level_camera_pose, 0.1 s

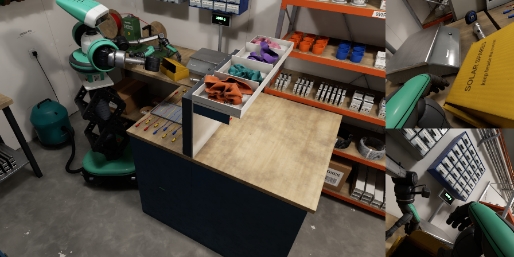R -265 922 2060, 65 58 49, 47 -81 34, 47, tips 15 16 124, 21 78 125, 4 78 125, -13 79 122, -28 80 109. L -162 1055 2219, -3 98 -22, -99 0 13, 96, tips 15 12 123, 21 -106 124, 4 -106 126, -13 -106 122, -28 -102 104. Base. Camera 1982, 1 63 78, 100 -1 0
R434731765565558549547419534047t500500500i500500500m500500500r500500500l500500500 L460764805497598478401500513096t500500500i500500500m500500500r500500500l500500500 B500500500

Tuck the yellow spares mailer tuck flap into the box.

R434731765565558549547419534046t500501500i500499500m500499500r500498500l500499500 L459764805497598478401500513096t500500501l499497498
